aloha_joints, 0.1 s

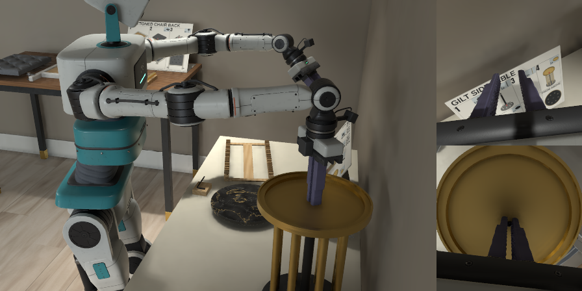R joints 100 33 -98 36 -84 95 163, 617 -405 339, 0 -1 -100, 33 -94 1, 8. L joints 91 31 -84 59 93 -49 -9, 757 158 386, 62 -41 -67, -56 -83 -1, 36. Torso joints 400. Base. Camera 405 -1388 930, -2 91 -42, 100 2 0
[1.582, 0.548, -1.461, 1.036, 1.622, -0.847, -0.150, 0.28, 1.744, 0.579, -1.715, 0.627, -1.461, 1.656, 2.845, 0.07, 0.400, 0.000, 0.000, 0.000]

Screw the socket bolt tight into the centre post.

[1.581, 0.548, -1.461, 1.036, 1.622, -0.847, -0.150, 0.28, 1.744, 0.579, -1.715, 0.628, -1.461, 1.656, 2.846, 0.16, 0.400, 0.000, 0.000, 0.000]
